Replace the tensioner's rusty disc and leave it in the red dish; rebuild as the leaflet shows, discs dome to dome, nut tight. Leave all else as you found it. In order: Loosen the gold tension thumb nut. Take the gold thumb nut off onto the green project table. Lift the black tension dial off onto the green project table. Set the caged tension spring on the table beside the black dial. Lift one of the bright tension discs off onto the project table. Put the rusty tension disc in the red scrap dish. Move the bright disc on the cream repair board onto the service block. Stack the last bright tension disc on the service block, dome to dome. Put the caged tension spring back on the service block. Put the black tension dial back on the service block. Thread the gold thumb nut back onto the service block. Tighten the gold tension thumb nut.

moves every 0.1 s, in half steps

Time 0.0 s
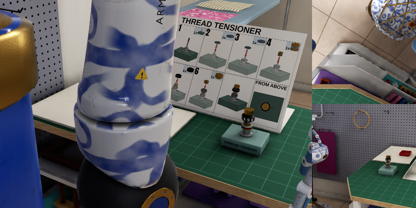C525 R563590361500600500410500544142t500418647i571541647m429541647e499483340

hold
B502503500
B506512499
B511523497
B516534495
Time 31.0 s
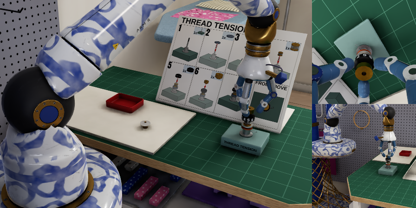C525 R564611482500600500401500513034t500475646i522513647m478512646e510516430

R500500500500614500500
R500498500500614500500
R500500500500614500500
R500500500500612500500
R500500500500612500500
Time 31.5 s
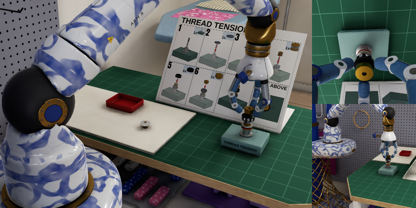C525 R564611482500600500462500592035t500475646i522513647m478513646e506516435

R500498500500614500500
R500500500500614500500
R500500500500614500500
R500500500500614500500
R500498500500614500500
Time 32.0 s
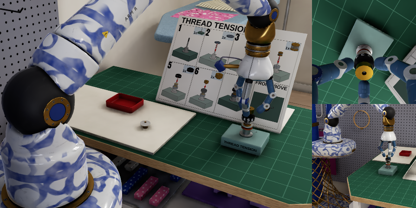C525 R564611482500600500561500580035t500475646i522513647m478513646e502516440

R500500500502614501500
R500500500502614501500
R500500500499612502500
R500500500499612502500
R500500500500614500500
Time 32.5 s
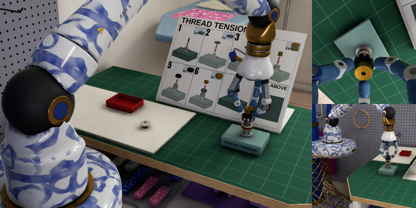C525 R564611482499600500599501488035t500475646i522513647m478513646e498518445

R500500497500614500500
R498500499500614500500
R500500500500614500500
R500500500500614500500
R500500500500614500500
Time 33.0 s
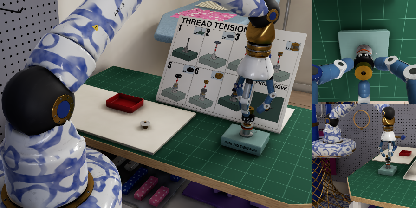C525 R564611482500600501539501408035t500475646i522513647m478513646e494521450

R500500500499612502500e482518524
R500500500499612502500
R500500500498614499500
R500500500498614499500
R499500502500614500500
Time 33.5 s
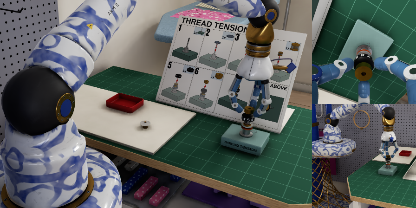C525 R564611482500600500440500420035t500475646i522513647m478513646e490525456

R500500500500614500500
R498500499499588502500e488526523
R500500500499544502500
R502502501500512500500
R501500498
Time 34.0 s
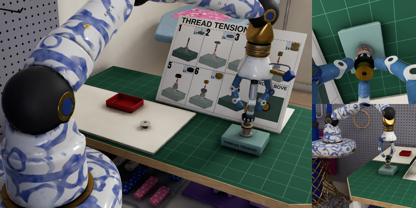C525 R564611482500600500405500469035t500475646i522513647m478513646e488529460

hold
hold
R500500500500498500500t500504500i495498500m504498500
hold
R500500500500498500500t500504500i495497500m504498500
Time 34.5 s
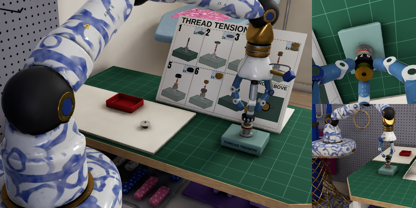C525 R564611482500600500405500468029t500478646i519511647m480512646e488529460

R500500500500498500500t500504500i495497500m504498500
R500500500500498500500t500504500i495497500m504498500
R500498500500498500500t500504500i495497499m504498500
R500498500500498500500t500501499i497498498m502499499
R500500500500490500500t500504498i493496496m506496497
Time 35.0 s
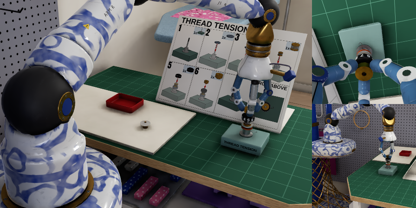C525 R564611482500600500406500467022t500481647i516509647m483510647e488529460

R500500500500452500500t500506497i491495495m508495495
R500498500500412500500
R500498500500392500500
R500498500501388498500m508497497
R500496500501386498500
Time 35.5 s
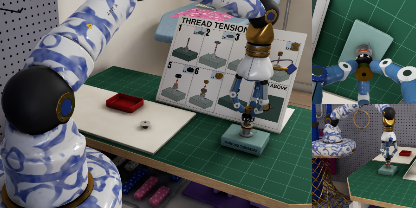C525 R564611482500600500453500412020t500481646i515509646m483509646e490525456

R500496500500386500500i492494496e509486484
R500496500500386500500
R500496500500386500500
R500496500500386500500
R500496500500386500500
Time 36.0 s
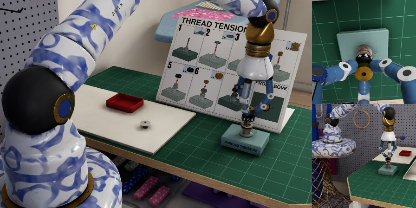C525 R564611482500600500553500415020t500481646i515509647m484509646e494521452

R500496500502388501500
R500496500502388501500
R500496500500386500500
R500496500501386498500
R501496498501386498500
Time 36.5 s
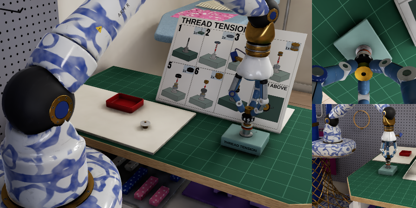C525 R564611482500600500600500502020t500481646i515508647m483509646e498518446

R501496498500386500500
R500496500500388500500e512496484
R500496500500388500500
R500496500500386500500
R500496500500386500500
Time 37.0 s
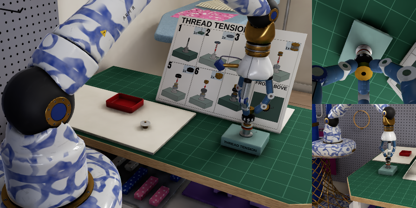C525 R564611482500600500549500587020t500481646i515508647m484509646e501516441

R500496500500386500500
R500494500500388500500
R500494500500388500500
R500496500500386500500
R500496500500386500500
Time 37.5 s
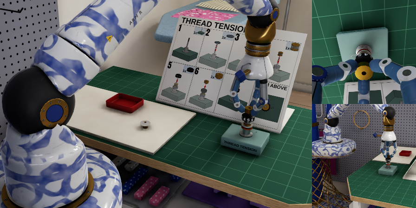C525 R564611482500600500449500586020t500481646i516508647m484509646e506516435

R500496500500386500500
R500496500500388500500
R500496500500388500500
R500494500500386500500
R498496499500386500500
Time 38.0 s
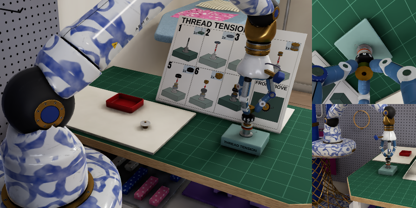C525 R564610482500600500400500500020t500481646i516508647m484509646e510516430

R498500499500386500500
R498502499500394500500
R501500498500434500500
R500500500502476501500
hold
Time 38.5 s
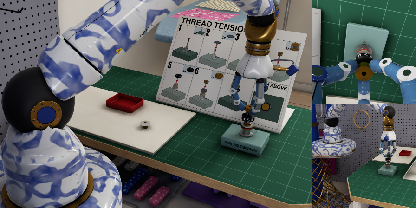C525 R564610482500600500425500434020t500481646i516508647m484509646e513517426

R500500500500500500500t500505498i492496496m506498497
R500498500
R500494500
R500488500
R500482500
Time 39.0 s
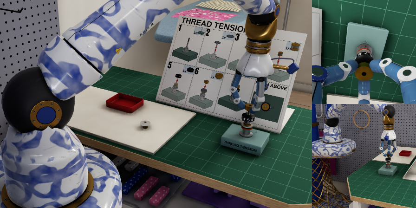C525 R564609482500600500425500434020t500481646i516509647m484509646e513517426

R498478499
R498484499
hold
hold
Ri494498497m507495497
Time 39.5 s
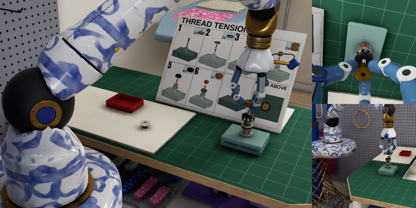C525 R564606482500600500425500434020t500482646i515507646m484511646e512516425

hold
hold
Ri494500498
R502500501
hold
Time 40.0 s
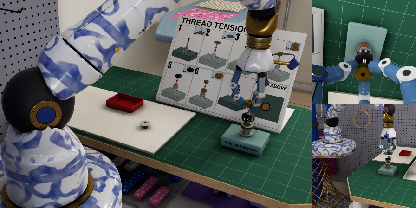C525 R564606482500600500425500434020t500482646i514508646m483511647e513516425

R500500500t500503499i496500499m506494497
hold
hold
R474490478500504500500e493474472
R446482458500508500500e476448452
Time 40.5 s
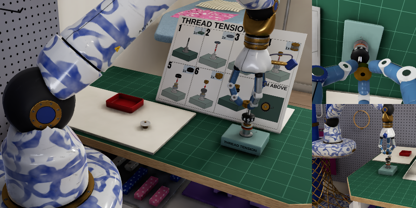C525 R560605480500600500423500436020t500481646i514508646m483510647e512514423

R431490445500508500500
R428512442500508500500t500505498i495500498m508494496
R430532443499510502500i494499498m509494496
R433546446499510502500t500506497m509494495
R445564457499510502500i494499498
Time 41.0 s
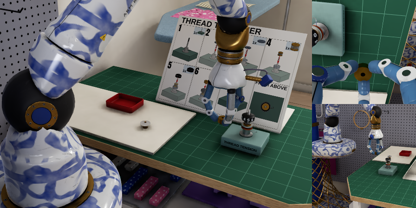C525 R542612465501600500418501442020t500482646i514508646m483510646e502501413

R456576465499510502500
R472584477499508502500t500505498i493499498m508493496
R485582487500508500500
R494564495
R498542499
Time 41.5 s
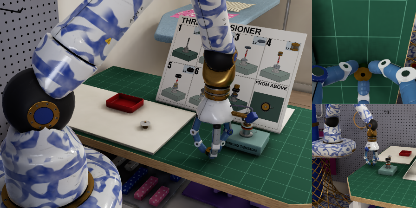C525 R537632461500600500415500448020t500482646i513508646m482509647e507506417

R500526500
R500520500t500504498i496500498m508495496
R500510500t500503499i497500499m507496497
hold
Rt500504499m508495497
Rt500505498i495499498m508495496
R500500500m509494496
hold
hold
hold
R500500500
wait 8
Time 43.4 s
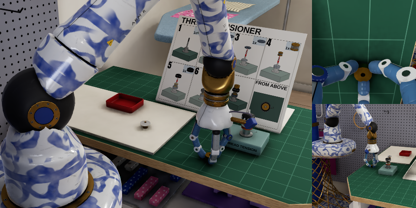C525 R537635461500600500415500448022t500481646i514509647m481510647e508508419

Rt500503499i497499499m505497498
Rt500501500i499500500m501500500
R500500500t500499500i501500500m499500500
Rt500498500i502501500m499501500
Rt500498500m498501500
Rt500497500i502502500m498501500
Rt500493500i508505500m494503500
Rm496503500
Ri507503500m497502500
Rt500498500
